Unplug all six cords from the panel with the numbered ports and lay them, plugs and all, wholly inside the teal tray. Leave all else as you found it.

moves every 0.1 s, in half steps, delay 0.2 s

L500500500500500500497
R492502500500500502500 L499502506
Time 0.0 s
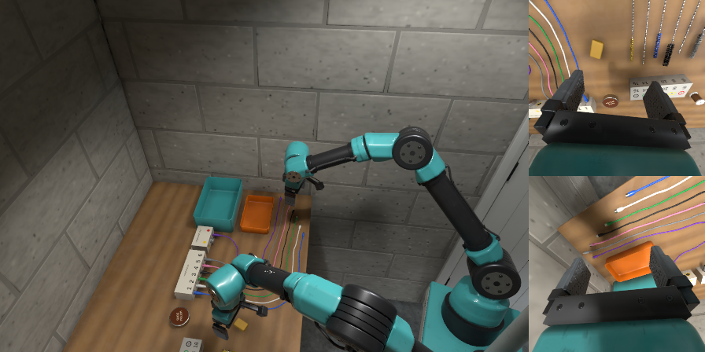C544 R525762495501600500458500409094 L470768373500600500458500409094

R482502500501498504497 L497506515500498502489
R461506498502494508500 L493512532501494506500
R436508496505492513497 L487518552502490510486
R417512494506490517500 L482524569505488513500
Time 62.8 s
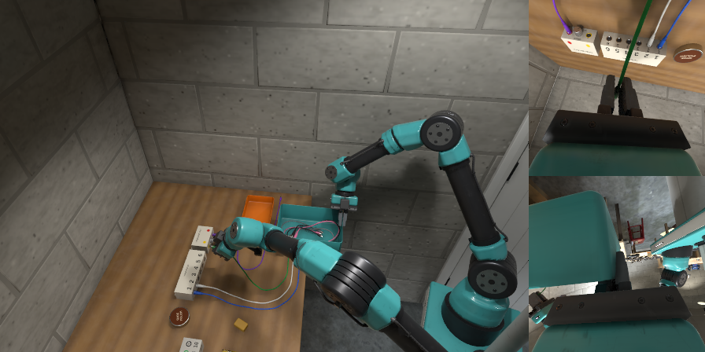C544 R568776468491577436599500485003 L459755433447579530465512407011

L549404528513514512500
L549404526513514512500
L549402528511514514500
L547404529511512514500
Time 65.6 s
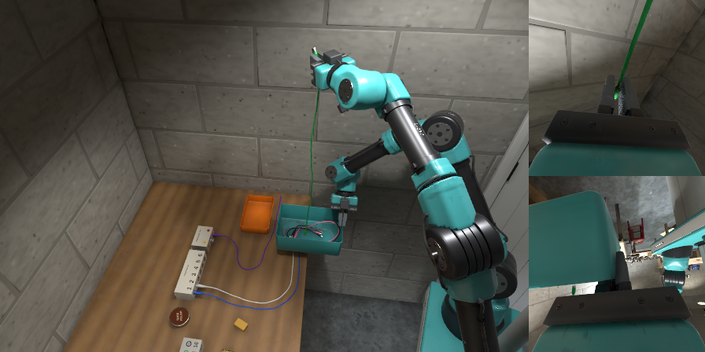C544 R568776468491577436599500485003 L533609474462506592408509462011

hold
hold
hold
hold
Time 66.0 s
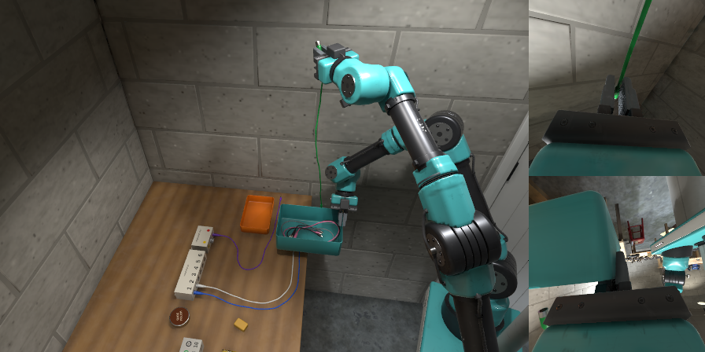C544 R568776468491577436599500485003 L534607475463506593408508462011

hold
hold
hold
hold
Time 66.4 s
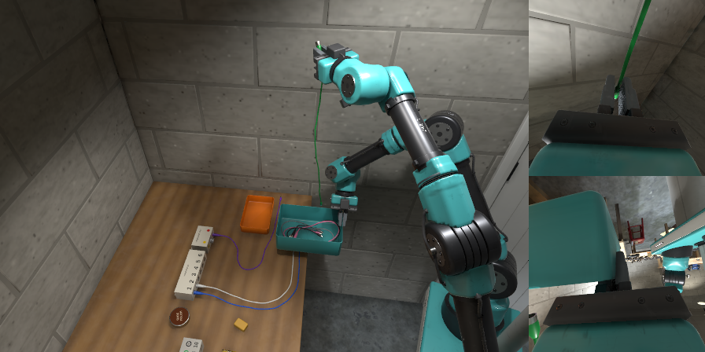C544 R568776468491577436599500485003 L534607475463506593408508462011

hold
hold
hold
hold
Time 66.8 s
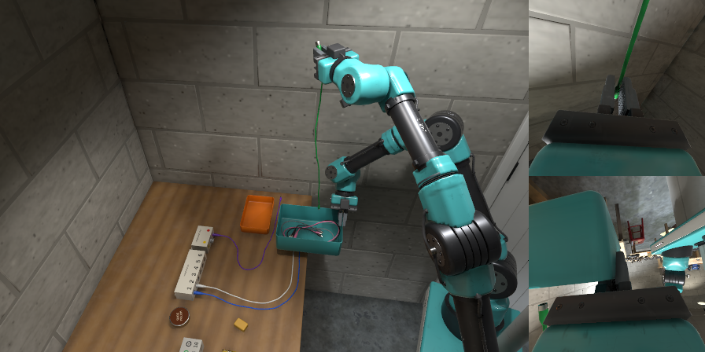C544 R568776468491577436599500485003 L534607475463506593408508462011

hold
hold
hold
hold
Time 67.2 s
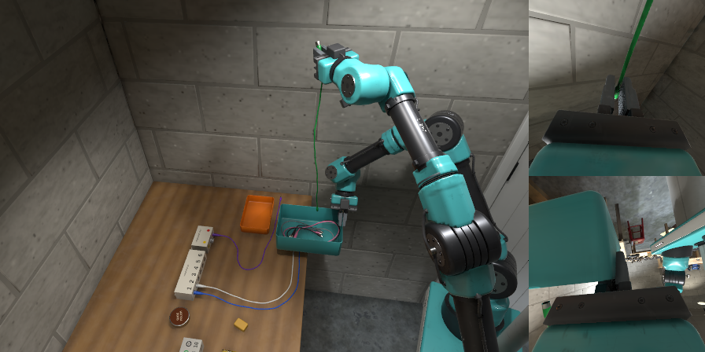C544 R568776468491577436599500485003 L534607475463506593408508462011

hold
hold
hold
hold
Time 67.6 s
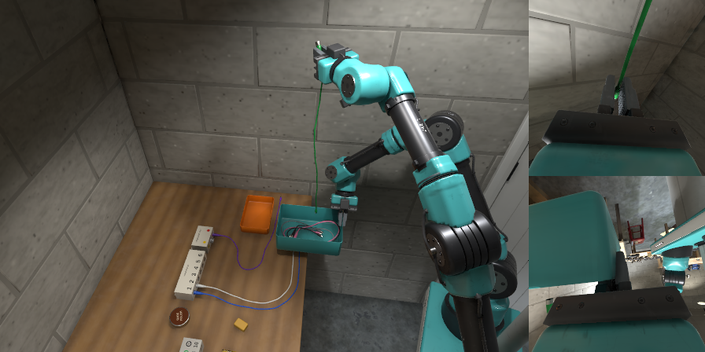C544 R568776468491577436599500485003 L534607475463506593408508462011

hold
hold
hold
hold
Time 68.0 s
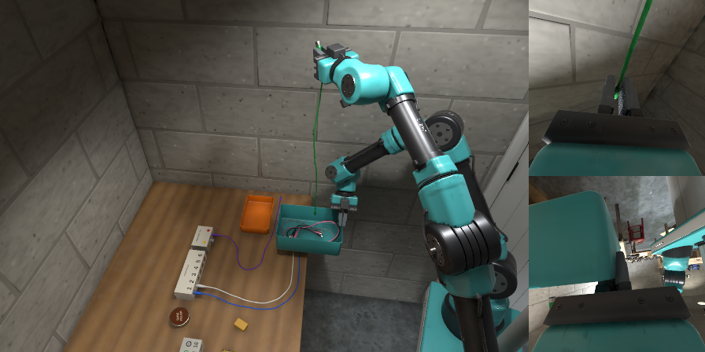C544 R568776468491577436599500485003 L534607475463506593408508462011

hold
hold
hold
hold
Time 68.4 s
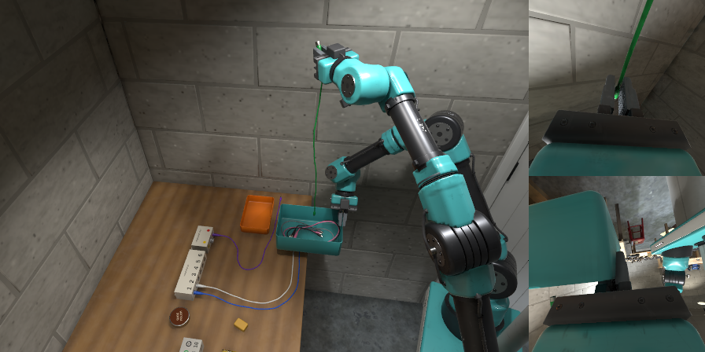C544 R568776468491577436599500485003 L534607475463506593408508462011

L498516502493500497500
L499536504487500495500
L498558509477500491500
L497576513471500488500
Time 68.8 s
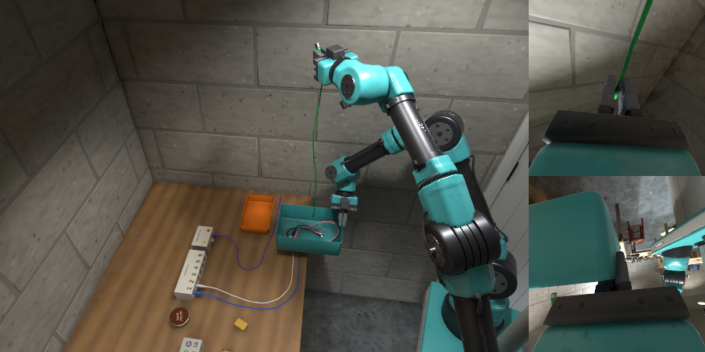C544 R568776468491577436599500485003 L534611475463511592408508462011

L488586531476502491500
L482586547487502495500
L474576567504502499500
L470558580519500504500
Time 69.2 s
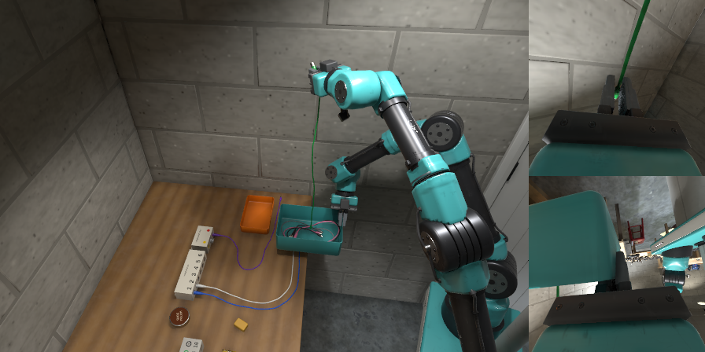C544 R568776468491577436599500485003 L531629482465528589408508461011

L466552587526500507500
L461550586528500506500
L451558568522496499500
L446568542512494491500
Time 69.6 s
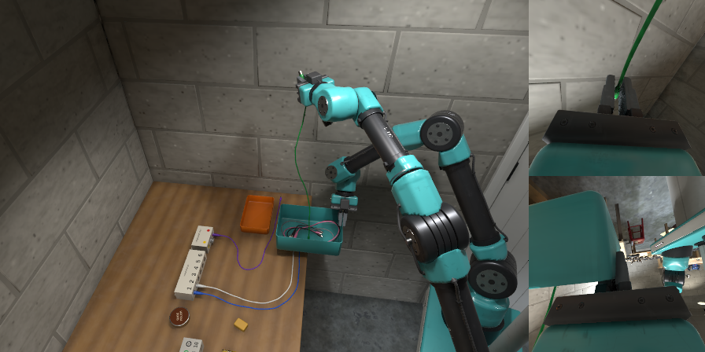C544 R568776468491577436599500485003 L524642500464512593408511463011

L446568508498492482500
L458560478487490476500
L464554459478490474500
L471552453476490473500
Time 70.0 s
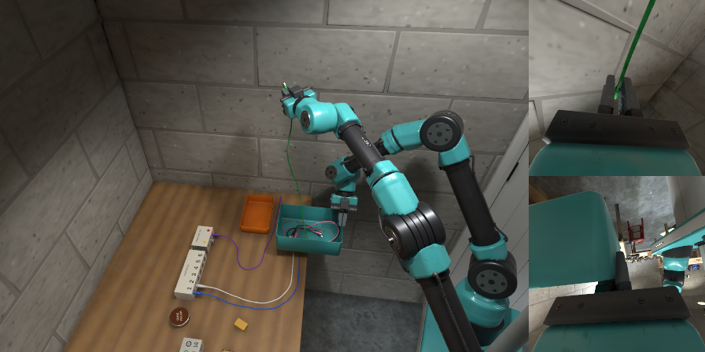C544 R568776468491577436599500485003 L513656503460516590412522458011

L479544449474490475500
L482538447472490475500
L485536442472490475500
L489532441473490477500
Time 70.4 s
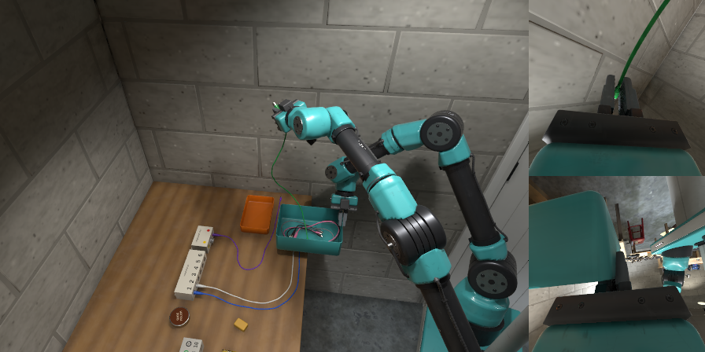C544 R568776468491577436599500485003 L507666492460541582421530446011

L490530437473488477500
L493532438473488477500
L498530435475488477500
L504534436474486475500
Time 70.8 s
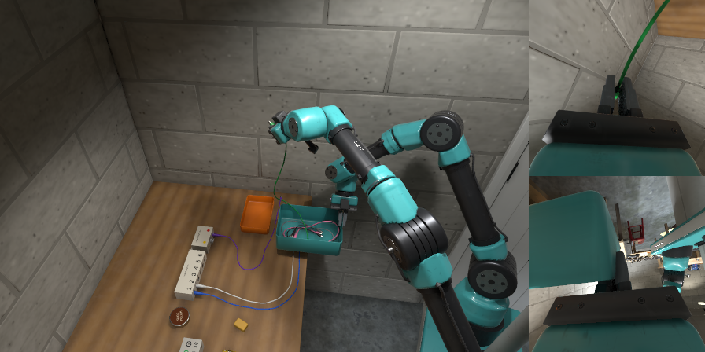C544 R568776468491577436599500485003 L505673478462563568431530434011

L511538438476484475500
L518542441480482476500
L528546443484480475500
L537550445488478474500
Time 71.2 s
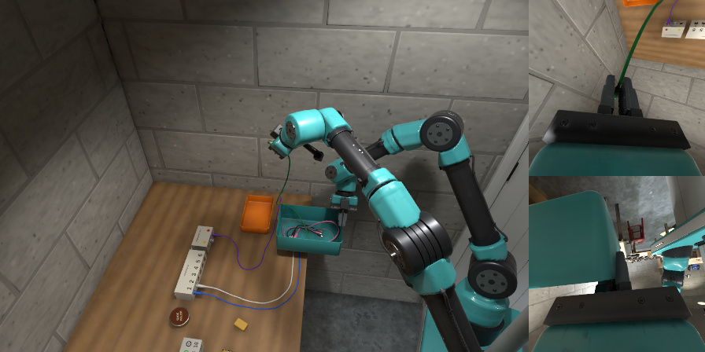C544 R568776468491577436599500485003 L507682465468579552446530421011

L547554451493474475500
L556558457495472477500
L565558468497472478500
L573558478499472478500
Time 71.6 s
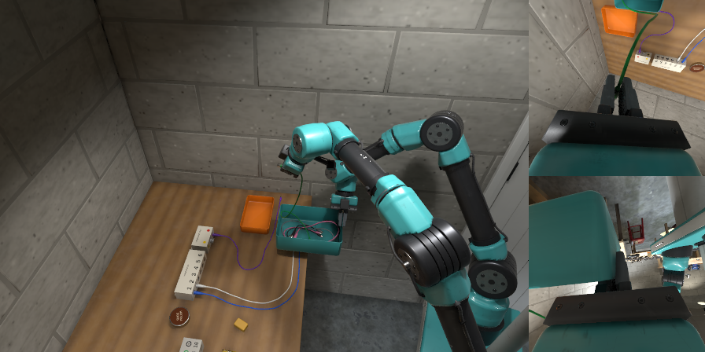C544 R568776468491576436599500485003 L517694454475588541468533411011

L581556497499474478500
L589552515499476478500
L593544533498480482500
L590536548501484484500
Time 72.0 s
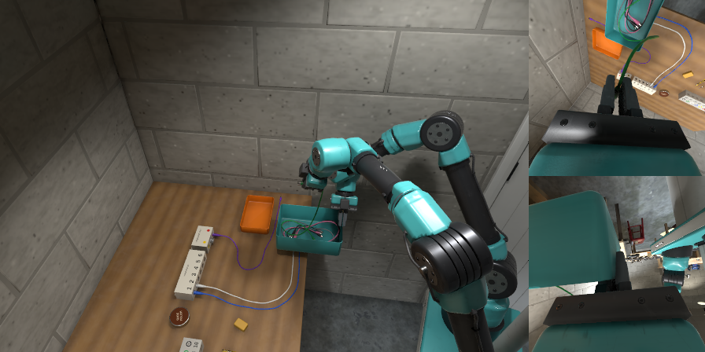C544 R568776468491577436599500485003 L535706453482591537493536407011

L581538562501482484500
L562542566499480484500
L514548566497476484500
L468552562497472486500
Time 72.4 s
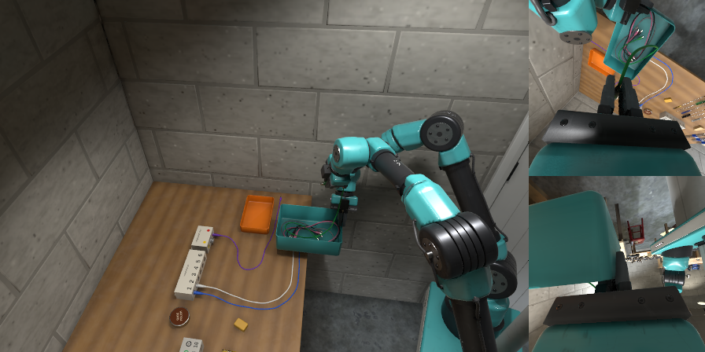C544 R568776468491577436599500485003 L553715465488593534511535407011

L431552550495472489500
L412544538496476493500
L404544527495478495500
L400544522495476495500
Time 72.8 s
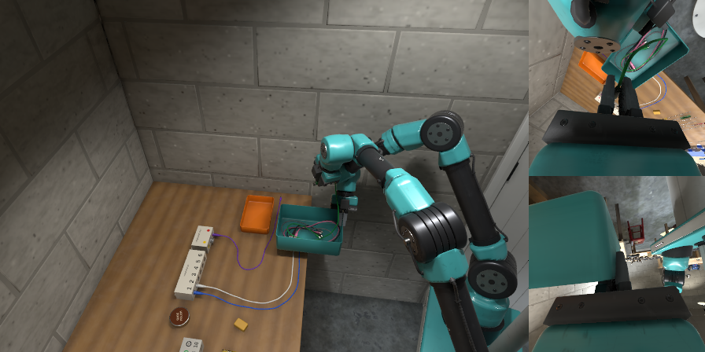C544 R568776468491577436599500485003 L540726476491595528532530410011

L398542512495476495500
L398542502495476495500
L409544485495476497500
L426544469495476497500
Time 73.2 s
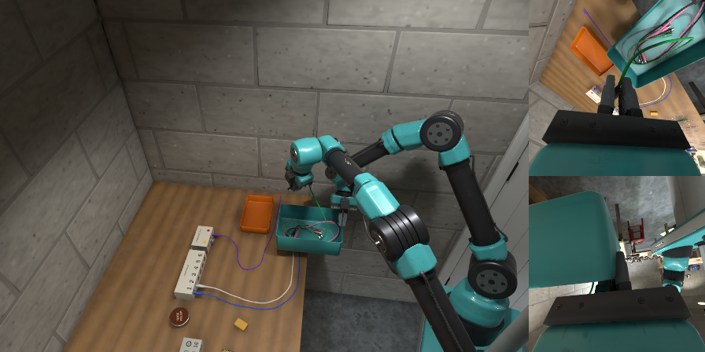C544 R568776468491577436599500485003 L518735479490597522549524416011

L476548464496474493500
L530558469494470491500
L567562477492470492500
L576566483490472492500
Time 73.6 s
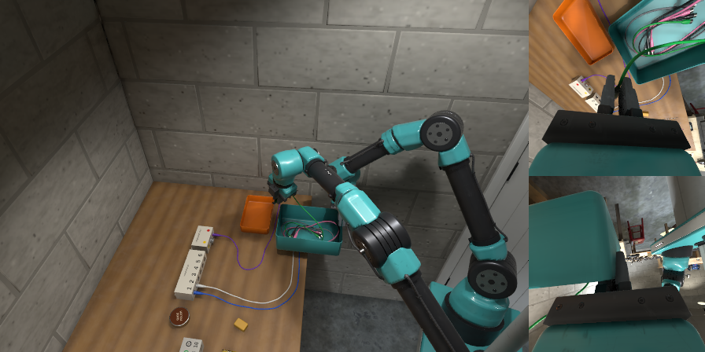C544 R568776468491577436599500485003 L512747472491598516567518428011

L564582486488474490500
L543594491484478493500
L520600496481484496500
L506594499481490498500
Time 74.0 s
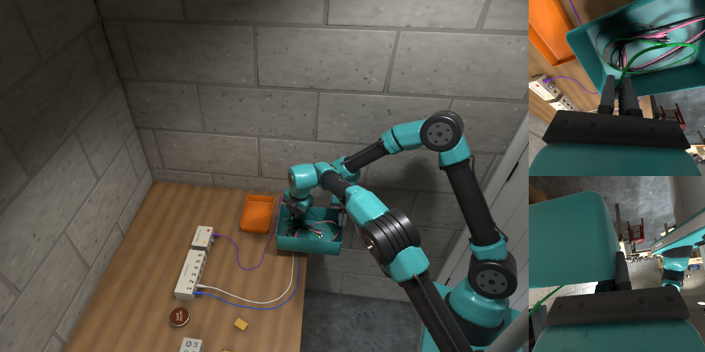C544 R568776468491577436599500485003 L525764469495600506581507441011

L498572498487492497500
L498542498494496499500
L498520500496498501500
hold
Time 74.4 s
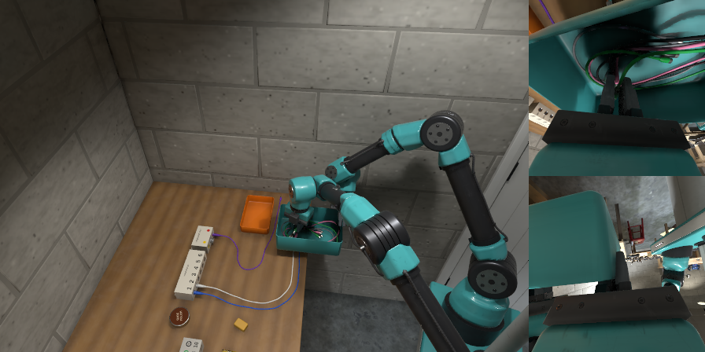C544 R568776468491577436599500485003 L526780469496600495584500446011

L500500500
hold
L500500500500500500510
hold
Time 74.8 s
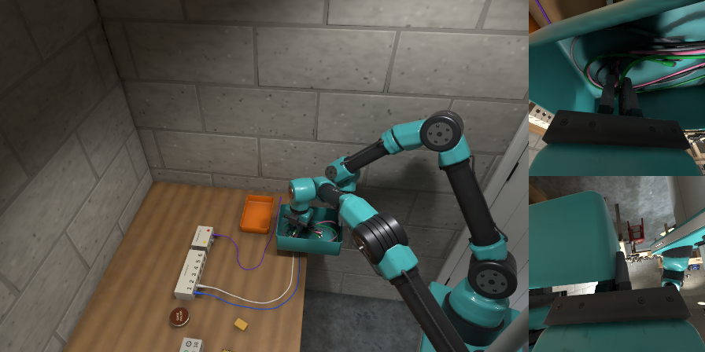C544 R568776468491577436599500485003 L526781469496600494584500446011

hold
hold
L500496500
L498484498
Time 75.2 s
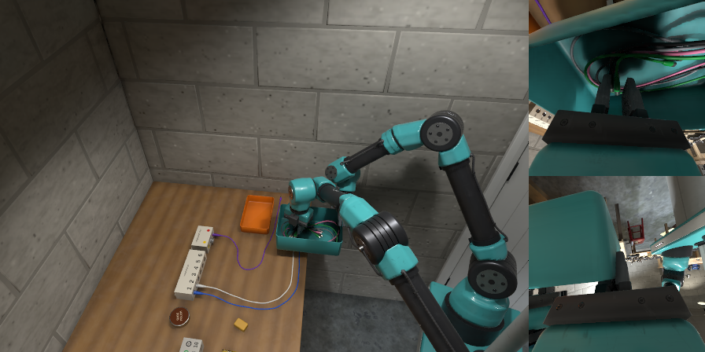C544 R568776468491577436599500485003 L526781469496600494584500446021

L494468499
L486442503
L478422501500502500500
L459426482498510502500
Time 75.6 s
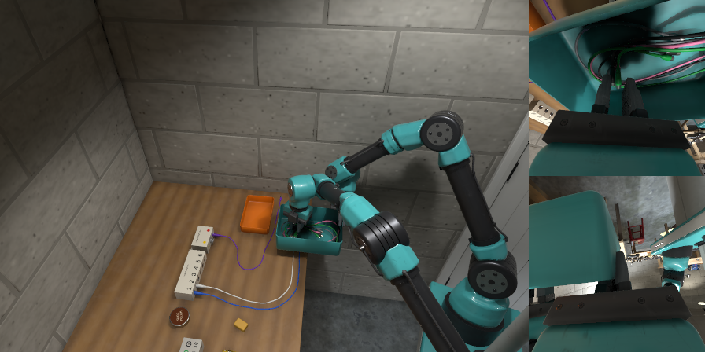C544 R568776468491577436599500485003 L524773469496600494584500446021

L439442464499518504500
L425472447497524505500
L421500439495528507500
L417510436497532507500
